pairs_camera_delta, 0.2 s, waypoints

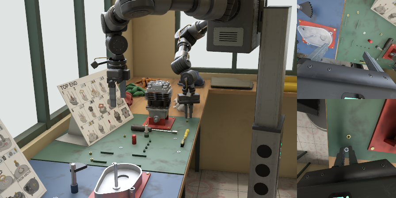R 213 89 1851, 2 96 28, -99 5 -11, 13. L -114 0 1314, 1 96 28, 23 -27 93, 110. Base. Camera 1435, -1 -96 -28

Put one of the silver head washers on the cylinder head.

R: position x=+0 y=-11 z=-3 grip=-6 | base forward=+0 left=+0 turn_left=+0.0
